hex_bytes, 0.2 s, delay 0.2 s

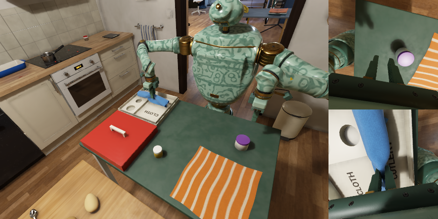R -137 626 899, -1 100 -1, 53 2 85, 9. L 368 549 553, 0 100 0, -56 0 -83, 24. Base. Camera 681, -6 64 77, 100 10 0

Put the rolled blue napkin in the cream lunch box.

7FD887894800800800F0C800800800800800800C87800800800
